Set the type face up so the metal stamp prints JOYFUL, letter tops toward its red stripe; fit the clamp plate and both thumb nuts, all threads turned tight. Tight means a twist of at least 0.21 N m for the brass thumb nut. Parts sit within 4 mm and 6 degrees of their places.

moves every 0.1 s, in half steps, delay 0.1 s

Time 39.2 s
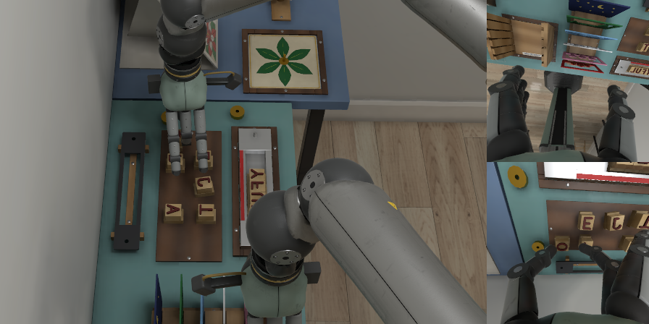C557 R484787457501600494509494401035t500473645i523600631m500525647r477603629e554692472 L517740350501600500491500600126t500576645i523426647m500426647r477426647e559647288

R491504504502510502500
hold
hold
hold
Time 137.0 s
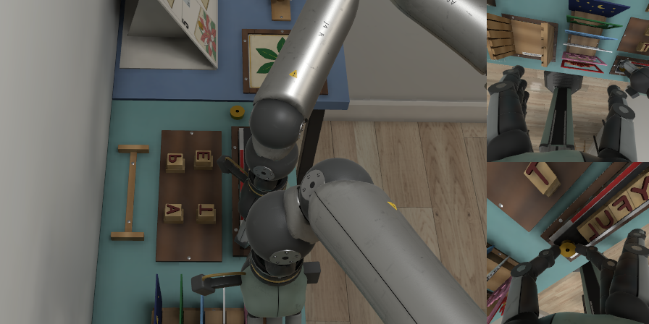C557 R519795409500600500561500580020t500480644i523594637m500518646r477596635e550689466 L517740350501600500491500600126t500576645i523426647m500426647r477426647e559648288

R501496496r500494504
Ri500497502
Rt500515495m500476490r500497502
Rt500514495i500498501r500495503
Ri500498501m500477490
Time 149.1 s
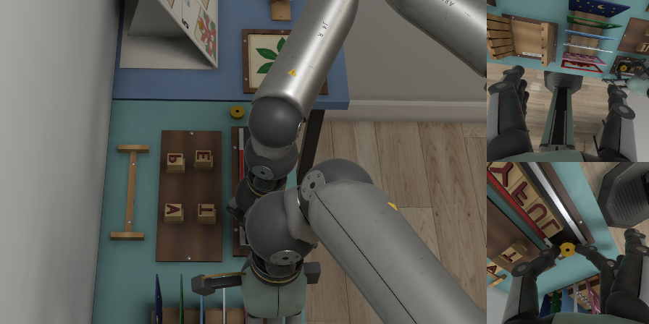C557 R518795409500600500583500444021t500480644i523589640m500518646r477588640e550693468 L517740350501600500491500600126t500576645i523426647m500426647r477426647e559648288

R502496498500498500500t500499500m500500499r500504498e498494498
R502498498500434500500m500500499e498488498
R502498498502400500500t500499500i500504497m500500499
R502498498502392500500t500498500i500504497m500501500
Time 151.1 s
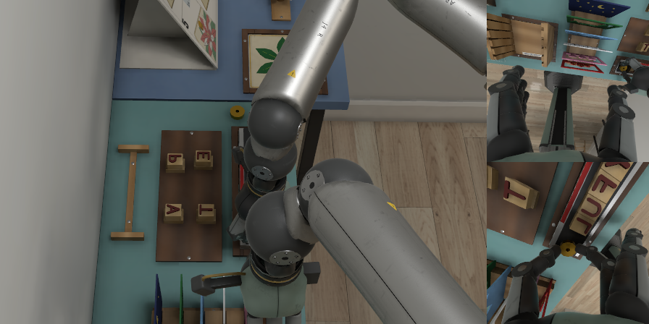C557 R518795409500600500590500543021t500480644i523590639m500518646r477587641e550690467 L517740350501600500491500600126t500576645i523426647m500426647r477426647e559648288

R502496498498612500500m500484494r500496502e501510504
R502498498498608500500t500510496i500501499r500496502
R502496498500610500500t500509497m500486495r500496502
R502496498500588500500t500504499i500501499m500493498r500499500
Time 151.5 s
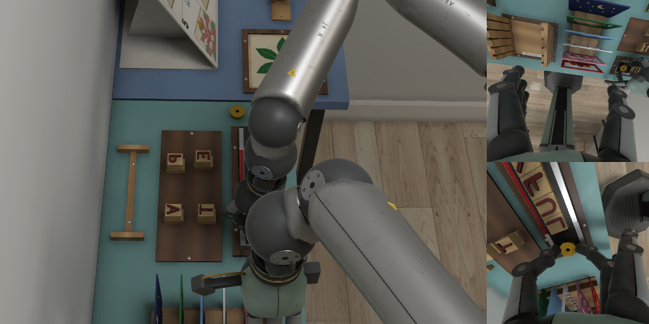C557 R518795409500600500592500461021t500480644i523587641m500518646r477582643e550693468 L517740350501600500491500600126t500576645i523426647m500426647r477426647e559648288

R502498498500556502500t500500499i500502499m500500501r500502499
R502498498500498502500t500499500m500501500e500494500
R502498498500434500500e496488491
R502498498502398498500t500499500m500501499
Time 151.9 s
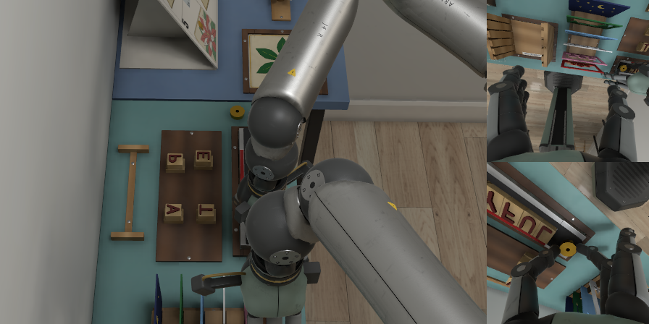C557 R518795409499600500571500429024t500479644i523586642m500520647r477582643e550694468 L517740350501600500491500600126t500576645i523426647m500426647r477426647e559648288

R502498498502390500500t500498500m500501500
R502498498502388500500t500498500m500502500e496488491
R502498498502392500500
R502498498502388500500i500506496r500509495
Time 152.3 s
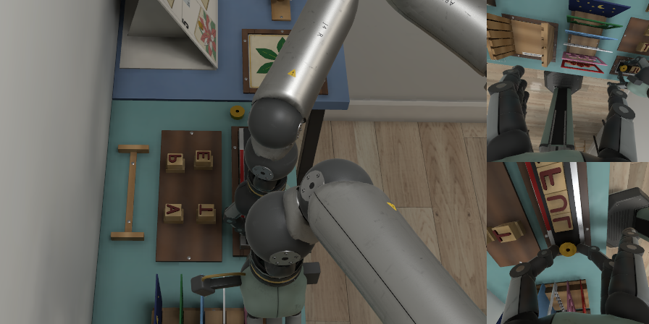C557 R518795409500600500600500501027t500477645i523588641m500522647r477582643e550691467 L517740350501600500491500600126t500576645i523426647m500426647r477426647e559648288

R502498498502390498500i500515488m500499500r500520486
R502498498500412498500t500504500m500495500e497490495
R502498498500444500500t500504499m500493498
R502498498500504502500t500500501m500499500r500505496
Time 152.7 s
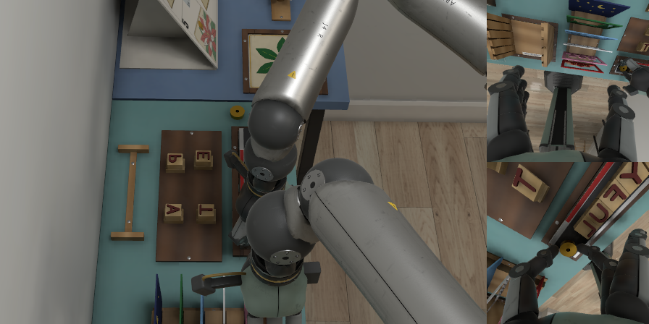C557 R518795409500600500570500571027t500477645i523597634m500521647r477598633e549689466 L517740350501600500491500600126t500576645i523426647m500426647r477426647e559648288

R502498498500566502500t500502500
R500498498498602500500t500506498i500503498m500490497r500498501e500508502
R500498498498610500500t500513495i500499500m500480492r500495504
R502496498500610500500t500516494i500495504m500474489r500494505
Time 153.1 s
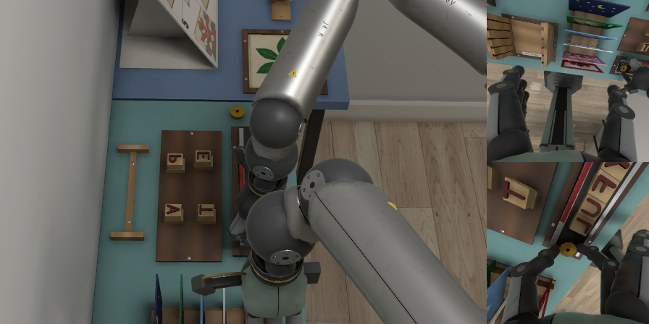C557 R518795409500600500591500542024t500479645i523600632m500520647r477602630e550690467 L517740350501600500491500600126t500576645i523426647m500426647r477426647e559648288

R502496498500612500500i500494505m500476490r500494505
R502496498500612502500i500494505m500478491r500494505e500508502
R502496498500608502500t500513496i500494504m500481493r500495504
R502496498500590500500t500506498i500499500m500491497r500499500
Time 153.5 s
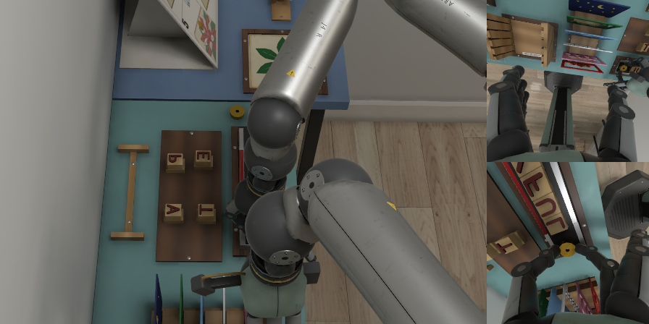C557 R518795409500600500592500461021t500479644i523595636m500518646r477595635e550693468 L517740350501600500491500600126t500576645i523426647m500426647r477426647e559648288

R502496498500556500500t500499500i500504497m500499500r500503497
R502498498500498500500m500500499
R502498498500434500500t500499500m500500499e497490493
R502498498500398500500m500500499r500502499
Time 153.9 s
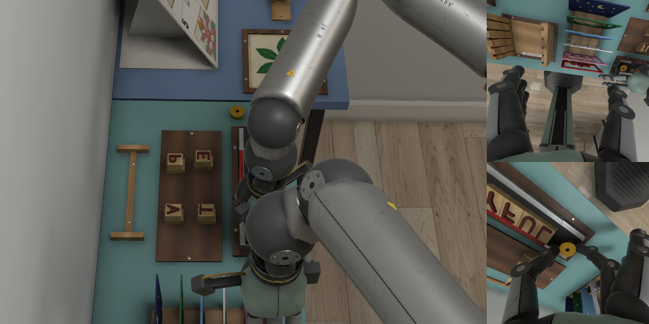C557 R518795409500600500571500429024t500478645i523596635m500520647r477595635e550694468 L517740350501600500491500600126t500576645i523426647m500426647r477426647e559648288

R502496498502388500500t500498500m500502500
R502498500502390500500m500502500e496486491
R502498498502390500500t500498499
R503498496502390500500t500499500i500502498m500501500r500501499
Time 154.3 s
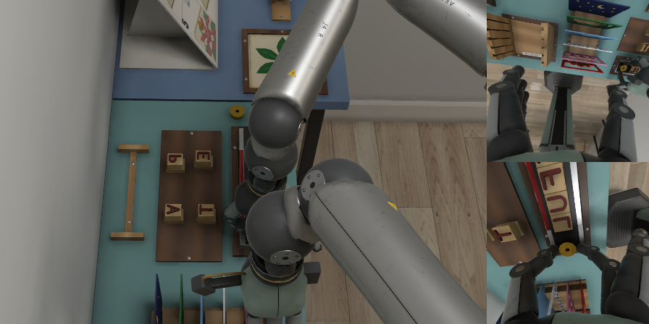C557 R518795409500600500600500501028t500476645i523596635m500521646r477598633e550691467 L517740350501600500491500600126t500576645i523426647m500426647r477426647e559648288

R502498498502390500500i500506494r500505495
R502498498500410498500t500504501m500497501
R502498498500442498500i500505496e497492495
R502498498500504500500t500504500m500496500r500502499
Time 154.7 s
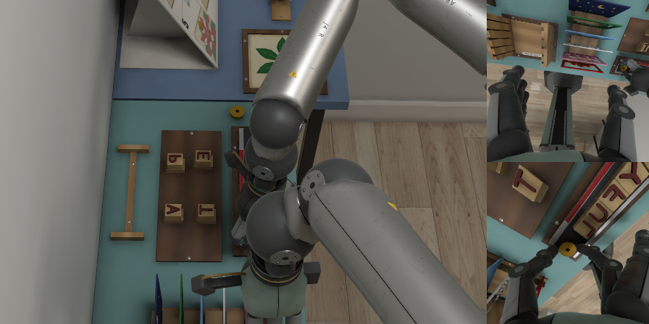C557 R518795409500600500571500571028t500476645i523600631m500522646r477601630e549689467 L517740350501600500491500600126t500576645i523426647m500426647r477426647e559648288

R502498498500568502500t500505499i500499501m500493498
R502498498500602502500t500509497i500495504m500485495r500496503e500510502
R502498498498610502500t500512496i500494505m500482493r500494505
R502498498498610500500t500510496i500494505m500485494r500494505
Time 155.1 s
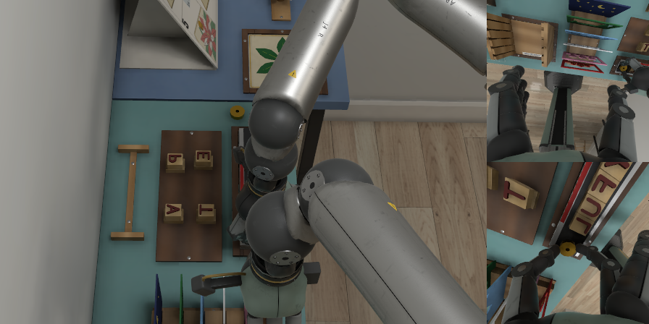C557 R518795409500600500591500542023t500479645i523601631m500519647r477602630e550690467 L517740350501600500491500600126t500576645i523426647m500426647r477426647e559648288

R500498498500610500500t500510497i500494505m500486495r500494505e498508502
R500496498500610500500t500509497i500494505m500488496r500494505
R502496498500610500500t500508498i500494504m500489497r500495504
R502498500500590502500t500503499i500499500m500495498r500499500
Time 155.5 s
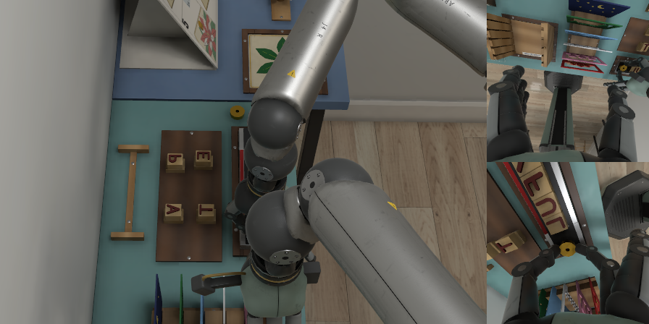C557 R518795409500600500592500461022t500479645i523594636m500519646r477594636e550692468 L517740350501600500491500600126t500576645i523426647m500426647r477426647e559648288

R502498498500558502500t500500499i500504497m500499500r500504497
R502496498500496500500t500499500m500500499e498494498
R502498498500432498500t500499500i500503498e497488495
R502498498502398500500t500499500m500501500
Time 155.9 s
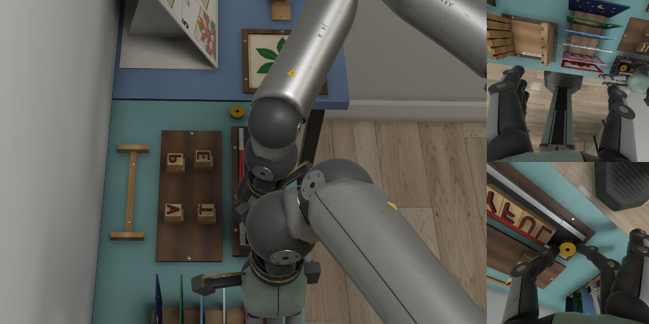C557 R518795409500600500571500430024t500478645i523596635m500520647r477596635e550694468 L517740350501600500491500600126t500576645i523426647m500426647r477426647e559648288

R502498498502390500500t500498500m500502500
R502498498502392500500t500497500m500503500e496488491
R502498498500390500500t500497500
R502498498500390500500t500499500i500503498r500502498
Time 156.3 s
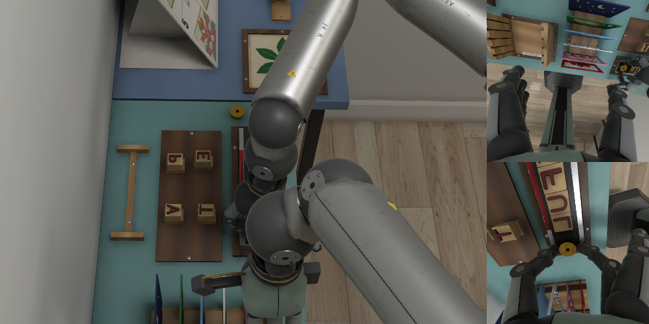C557 R518795409500600500600500502028t500476645i523596635m500522646r477597634e550691467 L517740350501600500491500600126t500576645i523426647m500426647r477426647e559648288

R502498498502390500500t500501500i500507494m500500501r500505495e494486489
R502496498502412500500t500505500m500496500
R502498498502442500500t500505500m500495500
R502500498500470500500t500505499i500501499m500493498r500501499
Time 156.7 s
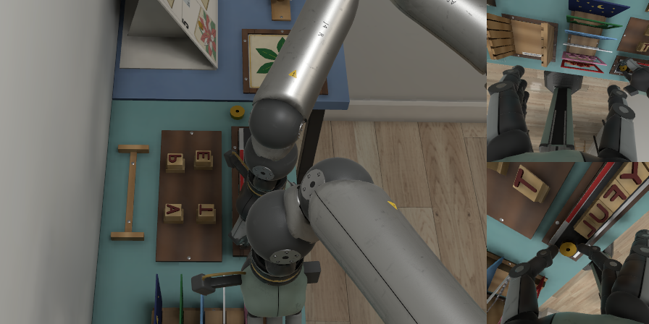C557 R518794409500600500571500571029t500476645i523601631m500522647r477600631e549688466 L517740350501600500491500600126t500576645i523426647m500426647r477426647e559648288

R502498498t500512496i500496503m500482494r500497503
Rt500514495i500494505m500479492r500495504
Rt500512496i500494505m500482493r500494505
Rt500511496i500494505m500485494r500494505
